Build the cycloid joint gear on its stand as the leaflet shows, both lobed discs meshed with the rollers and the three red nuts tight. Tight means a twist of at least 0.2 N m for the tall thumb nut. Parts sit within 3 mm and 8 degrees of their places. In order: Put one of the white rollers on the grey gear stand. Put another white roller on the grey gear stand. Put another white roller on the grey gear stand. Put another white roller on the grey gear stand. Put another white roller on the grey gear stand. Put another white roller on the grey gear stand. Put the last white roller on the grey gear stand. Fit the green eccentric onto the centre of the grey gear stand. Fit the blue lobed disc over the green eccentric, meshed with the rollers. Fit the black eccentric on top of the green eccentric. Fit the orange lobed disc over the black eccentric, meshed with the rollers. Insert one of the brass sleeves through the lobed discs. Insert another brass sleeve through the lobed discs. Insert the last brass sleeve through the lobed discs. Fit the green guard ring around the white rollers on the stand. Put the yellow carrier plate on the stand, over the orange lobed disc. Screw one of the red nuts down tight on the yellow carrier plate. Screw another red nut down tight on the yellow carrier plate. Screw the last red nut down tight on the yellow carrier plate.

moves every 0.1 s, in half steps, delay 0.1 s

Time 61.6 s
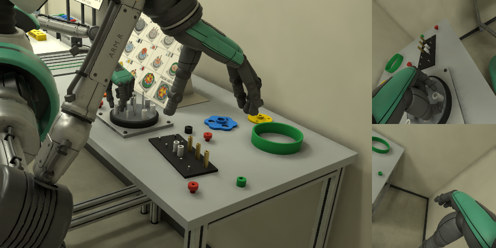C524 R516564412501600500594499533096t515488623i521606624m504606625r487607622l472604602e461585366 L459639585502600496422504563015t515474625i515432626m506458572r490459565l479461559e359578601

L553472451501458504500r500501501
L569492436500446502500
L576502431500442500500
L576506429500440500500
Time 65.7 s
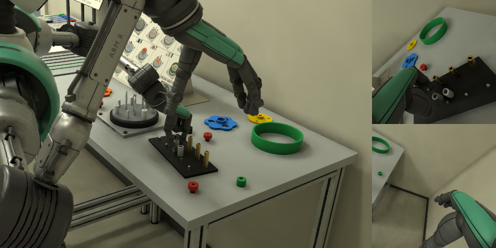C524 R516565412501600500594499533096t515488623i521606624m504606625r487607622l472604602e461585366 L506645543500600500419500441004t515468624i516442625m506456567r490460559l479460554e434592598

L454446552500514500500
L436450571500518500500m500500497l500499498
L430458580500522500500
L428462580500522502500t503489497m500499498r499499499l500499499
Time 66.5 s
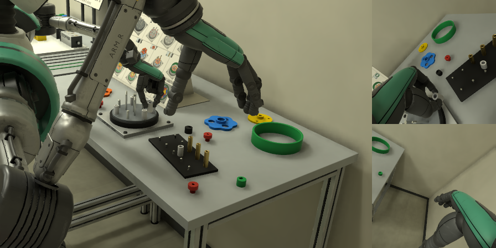C524 R516565412500600500594499533096t515488623i521606624m504606625r487607622l472604602e461585366 L482627570501600500407501464004t516468624i516442625m506455563r490458556l478458551e384581610

L428462580500522502500
L430466582500522502500e378490457
L432476582500522502500e391496451
L439508573498520500500e413500451
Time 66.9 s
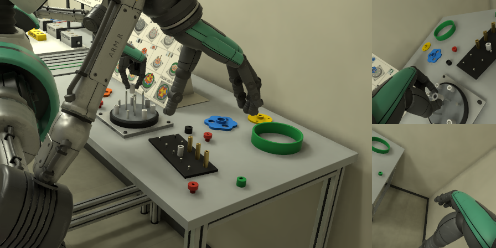C524 R516564412501600500594499533096t515488623i521606624m504606625r487607622l472604602e461585366 L467620586500600500402500479004t515468624i516442625m506455563r490457555l478458551e358578601

L447544559498516502500
L468554538500510500500
L486548516
L496536503
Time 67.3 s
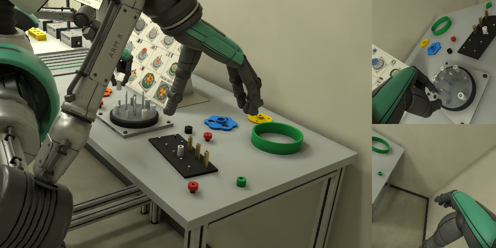C524 R516564412501600500594499533096t515488623i521606624m504606625r487607622l472604602e461585366 L458627597500600500401500488004t515468624i516442625m506455563r490457555l478458551e349577595

L498526500
L500514500
hold
L500500500
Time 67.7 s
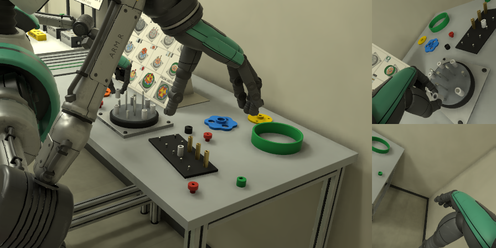C524 R516564412501600500594499533096t515488623i521606624m504606625r487607622l472604602e461585366 L458632597500600500401500488004t515468624i516442625m506455563r490457555l478458551e350576595

hold
L500500500
L502504502502500500500
L505508503506500497500
L505510505
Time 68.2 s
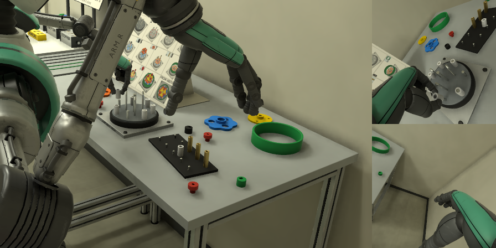C524 R516564412501600500594499533096t515488623i521606624m504606625r487607622l472604602e461585366 L458633597501600502401501488004t515468624i516442625m506455563r490457555l478458551e350576595

L505512505
L503512504
L500510500
hold
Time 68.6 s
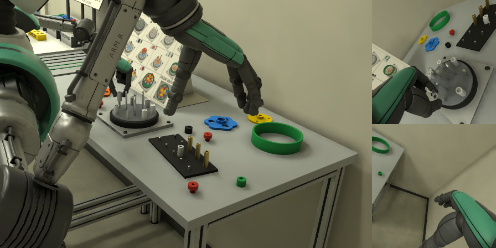C524 R516564412501600500594499533096t515488623i521606624m504606625r487607622l472604602e461585366 L459635598501600502401502488004t515468624i516442625m506455563r490457555l478458551e350576596

hold
hold
L500508498
L500516498
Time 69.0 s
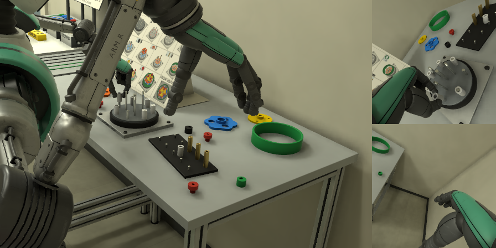C524 R516564412501600500594499533096t515488623i521606624m504606625r487607622l472604602e461585366 L459636598501600503401502488004t515468624i516442625m506455563r490457555l478458551e350576596

L500522498
L500520500
L500518500
L500514500
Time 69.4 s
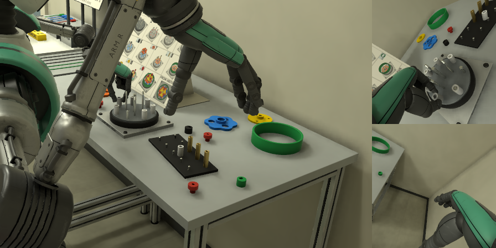C524 R516564412501600500594499533096t515488623i521606624m504606625r487607622l472604602e461585366 L459640598501600502401502488004t515468624i516442625m506455563r490457555l478458551e351576596

hold
Lt503488496i501510497
hold
hold
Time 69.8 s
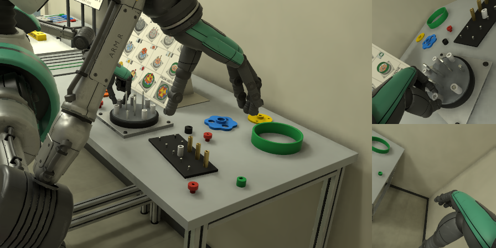C524 R516564412501600500594499533096t515488623i521606624m504606625r487607622l472604602e461585366 L459641598501600502401502488004t515467624i516442626m506455563r490457555l478458551e351576596

Lt501494498i501506498
Lt499500501i500501500
Lt500501501i500499500
Lt500502500i500499500
Lt500502499i500498499
Lt500503499i499497499
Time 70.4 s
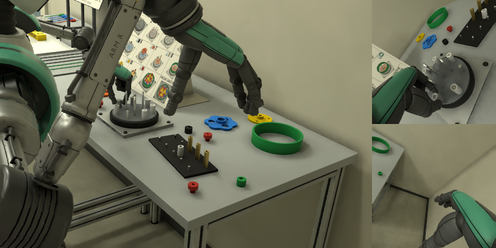C524 R516565412501600500594499533096t515488623i521606624m504606625r487607622l472604602e461585366 L459641598501600503401502488007t515470625i516440626m506455563r490457555l478458551e351576596

Lt500506500i499492500m500502503r500502504l500501503
Lt500504500m500503505
Lm500501507r500502507l501502506
Ll500501503
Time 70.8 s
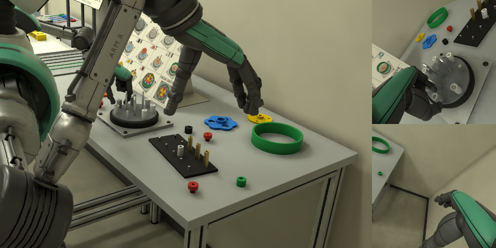C524 R516564412501600500594499533096t515488623i521606624m504606625r487607622l472604602e461585366 L459641598501600503401502488014t514475624i515433626m507458567r490459559l478459554e351576596

L500480500m500500504l500500503
L500446498m500500502r500500502l500500502e489506494
L505416493500504500500m500500502r500500502e495508497
L514398484500508500500m500500502r500500502e509508507
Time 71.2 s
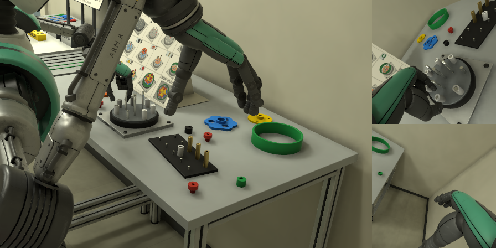C524 R516564412501600500594499533096t515488623i521606624m504606625r487607622l472604602e461584366 L459634598502600503401502488015t514475624i515432626m507458571r490459564l478460558e350577595

L529412465500516500500r500500502l501500501
L547440442498526500500m500499502
L561480423498534502500
L568510416498538502500l500501501
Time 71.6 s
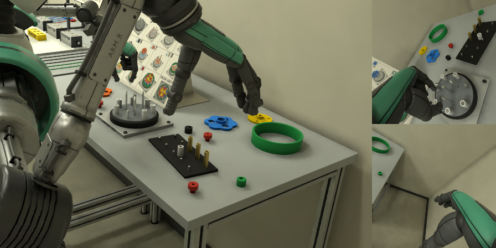C524 R516564412501600500594499533096t515488623i521606624m504606625r487607622l472604602e461585366 L466619589502600502400502502015t514475624i515432626m507457574r490460566l479460559e360578602

L570528416498540502500
L570532416498540500500
L569534414500538500500
L569532414500538500500
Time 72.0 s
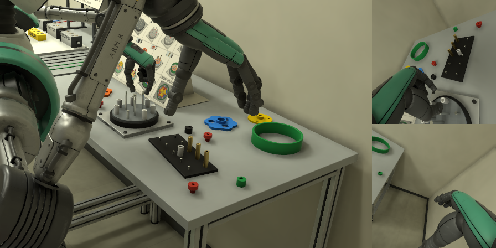C524 R516564412501600500594499533096t515488623i521606624m504606625r487607622l472604602e461585366 L480624572501600501404500530016t514475624i515432626m507457574r490460566l478461560e381580609

L567532414500540500500
L567532414498540498500e611516498
L569534414498538498500e612514490
L570532416498538500500
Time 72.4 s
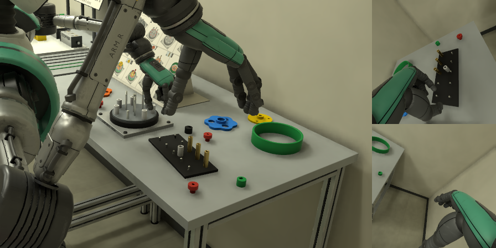C524 R516564412501600500594499533096t515488623i521606624m504606625r487607622l472604602e461585366 L494631555500600500416500555016t514475624i515432626m507457574r490460566l478461560e405584610

L566532419500536500500
L563530423500534498500
L545522442500526498500
L524510472
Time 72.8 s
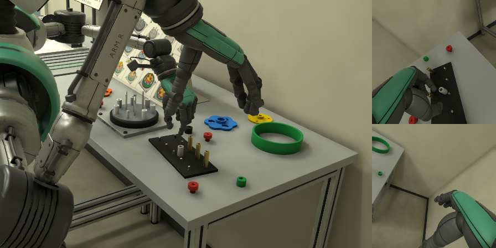C524 R516565412501600500594499533096t515488623i521606624m504606625r487607622l472604602e461585366 L507637538499600500433499574016t514475624i515432626m507457574r490460566l478461560e425588603

hold
L498498502498500498500
L498500502
L500500500500500500500
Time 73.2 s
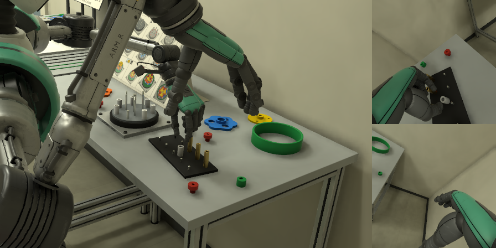C524 R516564412501600500594499533096t515488623i521606624m504606625r487607622l472604602e461585366 L509638537500600500435500576016t514475624i515432626m507457574r490460566l478461560e426589603

L500512500
L500534502500500500500
L498548502
L498544502e500510498
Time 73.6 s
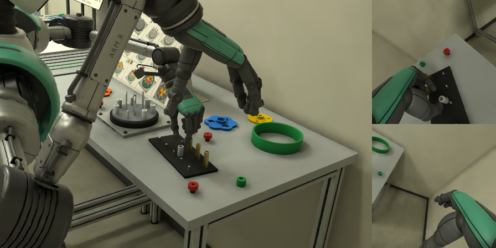C524 R516565411501600500594499533096t515488623i521606624m504606625r487607622l472604602e461585366 L509642537500600500435500576016t514475624i515432626m507457574r490460566l478461560e426591603

L500528500
L500512500
hold
hold
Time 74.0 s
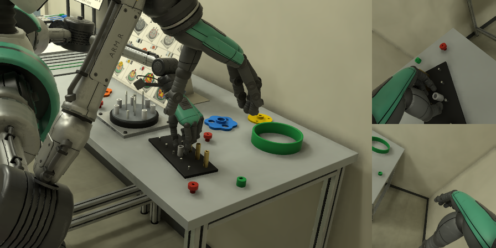C524 R516565412501600500594499533096t515488623i521606624m504606625r487607622l472604602e461585366 L509647537500600500435500576016t514475624i515432626m507457574r490460566l478461560e426591602

hold
Lt501496501i501506500
hold
Lt500495500i500507500
Lt500494500i500506500
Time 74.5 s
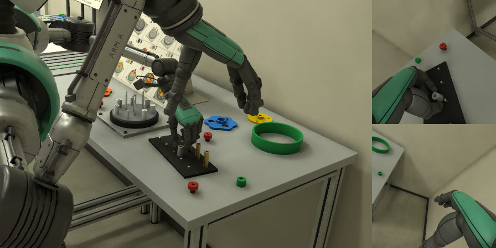C524 R516565412501600500594499533096t515488623i521606624m504606625r487607622l472604602e461585366 L509647537500600500435500576009t515471625i516438626m507457574r490460566l478461560e426591602

Lt500494500i501506500
Lt500495500i501507500
Lt500497499i501505499
Lt500493497i501509496m500500498r500500498l500499498
